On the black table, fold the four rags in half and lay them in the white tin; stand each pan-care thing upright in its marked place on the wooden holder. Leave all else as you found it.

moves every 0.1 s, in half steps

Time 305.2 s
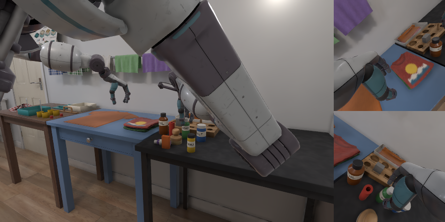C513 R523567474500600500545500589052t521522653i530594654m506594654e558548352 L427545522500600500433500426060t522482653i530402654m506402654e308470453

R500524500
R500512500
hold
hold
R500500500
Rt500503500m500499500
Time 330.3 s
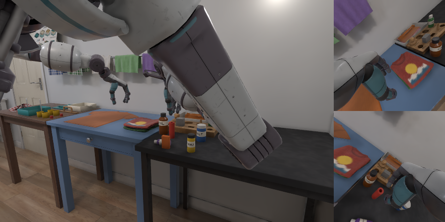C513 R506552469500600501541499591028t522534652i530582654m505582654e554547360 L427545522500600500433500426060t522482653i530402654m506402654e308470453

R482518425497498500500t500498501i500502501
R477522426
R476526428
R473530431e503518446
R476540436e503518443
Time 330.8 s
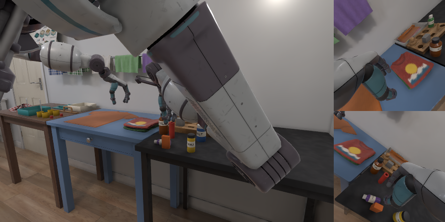C513 R500558450500600501540499592030t522533653i530583655m506583654e555553345 L427545522500600500433500426060t522482653i530402654m506402654e308470453

R479546445
R484554462
R492554480500498500500
R497552492
R500544497
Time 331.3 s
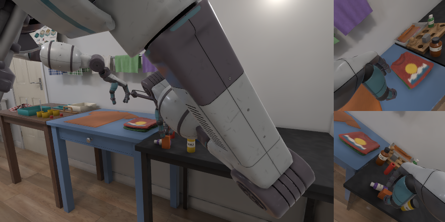C513 R497571443500600500539500592030t522533653i530583655m506583654e554557333 L427545522500600500433500426060t522482653i530402654m506402654e308470453

R500532500
R500522500
R500512500
R500504500
hold
hold
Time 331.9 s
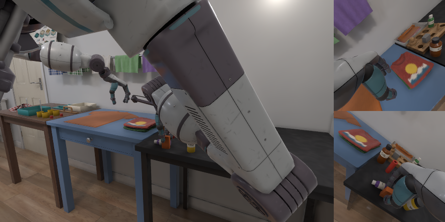C513 R497575443500600500539500592030t522533653i530583655m506583654e553558331 L427545522500600500433500426060t522482653i530402654m506402654e308470453

Rt500502500i500498500m500499500
Rt500505500i500495500m500495500
Rt500505500
Rt500505500i500495500m500495500
Rt500504500i500495500m500495500
Rt500504500i500495500m500495500
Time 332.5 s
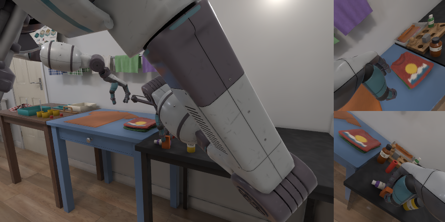C513 R497575443500600500539500592017t522539653i530577655m506577654e553558331 L427545522500600500433500426060t522482653i530402654m506402654e308470453

Rt500501500i500495500m500495500
Rt500504499i500498499m500500499
R500502500t501511497i500495498m500499499
Rt501518494i499491496m500497498
Ri499490496m500495498
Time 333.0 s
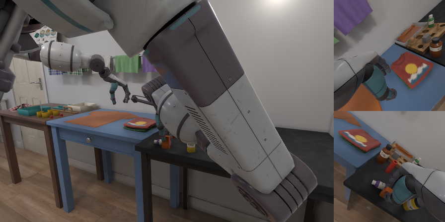C513 R497576443500600500539500592013t522542653i530575654m506576654e553558330 L427545522500600500433500426060t522482653i530402654m506402654e308470453

Rt501516495i499488496m500494498
hold
hold
R500490500e507496507
R499482499e507494513
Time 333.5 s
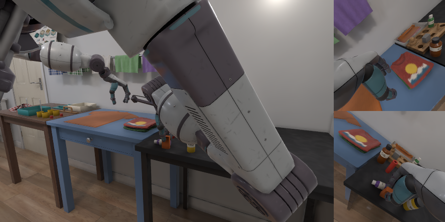C513 R497575442500600500539500592013t521542653i529574654m506575654e553558331 L427545522500600500433500426060t522482653i530402654m506402654e308470453

R499470499e504494516
R499460499e503492520
R503450503
R510446510499502501500
R528450528499504501500
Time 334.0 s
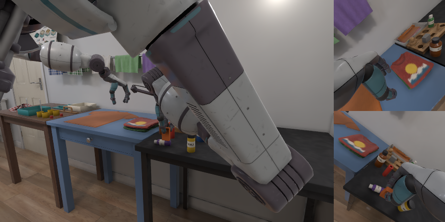C513 R498564443500600500540500592013t521542653i529574654m506575654e555556336 L427545522500600500433500426060t522482653i530402654m506402654e308470453

R542458545499504499500
R552472558499506499500e517474540
R554480562
R551486565500504500500
R548490565
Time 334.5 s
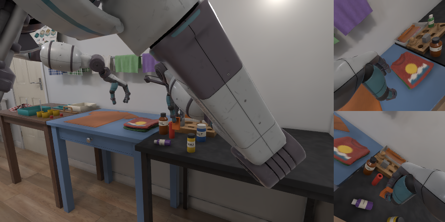C513 R511557458500600499543501590013t521542653i529574654m506575654e558550347 L427545522500600500433500426060t522482653i530402654m506402654e308470453

R548494568503504500500
R545496571503504500500e506480537
R541498572501504499500
R538498575501504499500
R535502578501504499500
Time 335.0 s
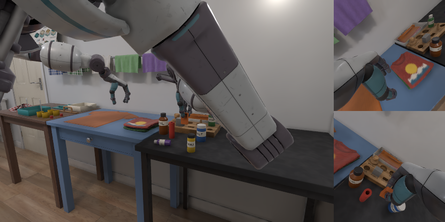C513 R523556476500600499546501589013t521542653i529574654m506575654e558545358 L427545522500600500433500426060t522482653i530402654m506402654e308470453

R533502578503506497500
R533506575e492480545
R531510574e492480542
R528518565503502500500e490486533
R523526551
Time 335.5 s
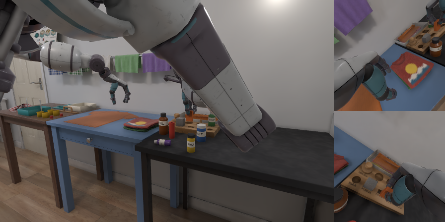C513 R531559496500600499549501587013t521542653i529574654m506575654e555540370 L427545522500600500433500426060t522482653i530402654m506402654e308470453

R516534530
R506538511
R499536501
R500524500
R500512500501500499500
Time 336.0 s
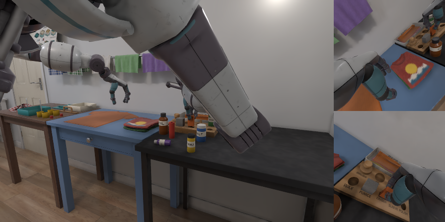C513 R533567500500600500550500587013t521542653i529574654m506575654e553542370 L427545522500600500433500426060t522482653i530402654m506402654e308470453

hold
hold
hold
R500500500500498500500
R499500501500494500500
R500502503500492500500
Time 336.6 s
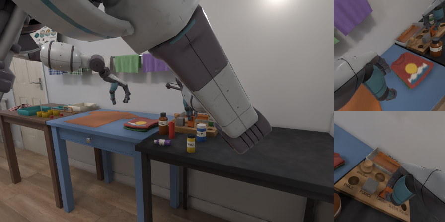C513 R533567500501600500548499588013t521542653i529574654m506575654e553542370 L427545522500600500433500426060t522482653i530402654m506402654e308470453

R501504501
R500504500
R499504499
R500504500
R500506500
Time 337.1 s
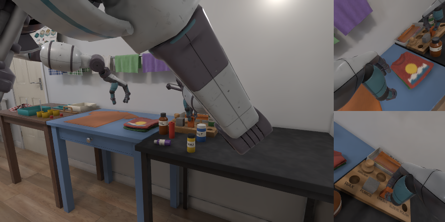C513 R533569500501600500546499589013t521542653i529574654m506575654e553542369 L427545522500600500433500426060t522482653i530402654m506402654e308470453

R500506500
R500508500
R500508500
R500510500
R500508500
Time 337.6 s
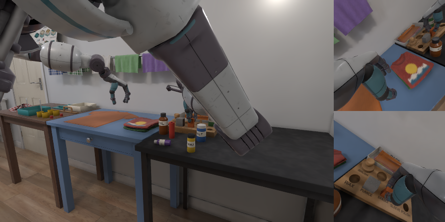C513 R533571500501600500546499589013t521542653i529574654m506575654e552543369 L427545522500600500433500426060t522482653i530402654m506402654e308470453

R500508500
R500508500
R500506500m501494497
R500504500
R500504500
